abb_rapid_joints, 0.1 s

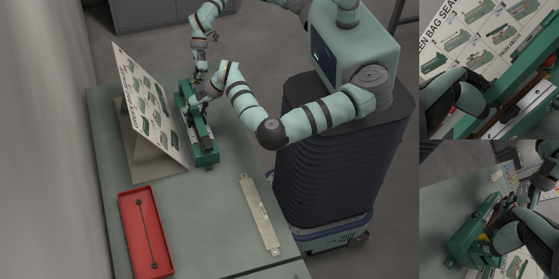R joints 52 73 -44 115 110 -60 -35, 484 -198 112, 34 0 -94, 0 100 0, 4, tips 13 27 104, 13 49 105, 6 38 53. L joints 87 28 -74 99 73 -105 121, 526 -36 108, 5 0 -100, -100 2 -5, 22, tips 14 -23 104, 18 -58 106, 3 -58 106. Torso joints 215. Base. Camera 744 1012 1245, -16 -63 -76, -96 27 -3
T_ROB_R: MoveAbsJ [52.1,73.2,-43.9,114.6,110.0,-60.0,-35.4], vmax, fine, tool0;
T_ROB_R: g_MoveTo 4.2;
T_ROB_R: Set_thumb [13.1,26.8,104.0];
T_ROB_R: Set_index [13.4,49.4,105.0];
T_ROB_R: Set_middle [5.5,37.7,52.6];
T_ROB_L: MoveAbsJ [86.6,27.8,-73.6,98.6,73.4,-104.6,121.3], vmax, fine, tool0;
T_ROB_L: g_MoveTo 22.2;
T_ROB_L: Set_thumb [14.4,-23.3,103.9];
T_ROB_L: Set_index [17.9,-58.1,105.8];
T_ROB_L: Set_middle [2.8,-58.1,105.6];
Set_torso [214.9];
Set_base [0.0,0.0,0.0];

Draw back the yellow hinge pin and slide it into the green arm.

T_ROB_R: MoveAbsJ [53.1,71.9,-44.2,112.3,110.5,-60.8,-36.3], vmax, fine, tool0;
T_ROB_R: g_MoveTo 0.0;
T_ROB_R: Set_thumb [16.1,43.8,98.0];
T_ROB_R: Set_index [16.2,32.4,98.1];
T_ROB_R: Set_middle [5.5,37.2,52.9];
T_ROB_L: MoveAbsJ [86.7,27.8,-73.6,98.6,73.5,-104.6,121.4], vmax, fine, tool0;
T_ROB_L: g_MoveTo 7.0;
T_ROB_L: Set_thumb [17.5,-47.6,94.7];
T_ROB_L: Set_index [17.2,-43.0,101.3];
T_ROB_L: Set_middle [3.6,-48.7,101.9];
